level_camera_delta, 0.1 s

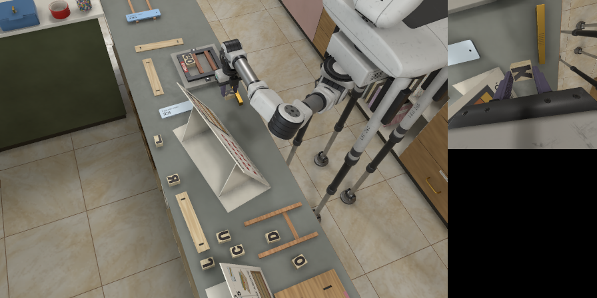R 67 1119 987, 1 100 0, 92 -1 40, 41. Base. Camera 1212, 3 84 53, 100 -4 0

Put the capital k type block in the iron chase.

R468499560500502501494 B500500500
